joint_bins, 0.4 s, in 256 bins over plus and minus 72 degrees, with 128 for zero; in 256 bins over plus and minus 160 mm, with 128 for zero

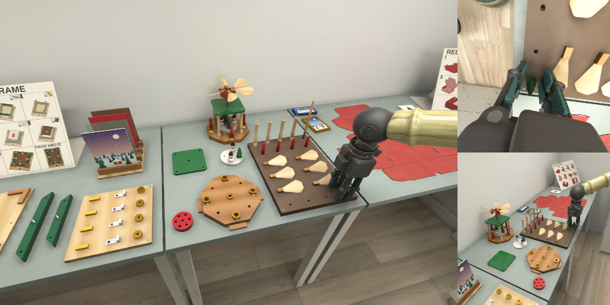R joints 124 53 49 121 -78 -69 -47, 628 -250 44, 0 0 -100, 96 26 0, 34. Torso joints 538. Camera 133 14 574, 74 13 -66, 17 -99 0

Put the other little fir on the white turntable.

128 128 128 128 128 128 128 44 128
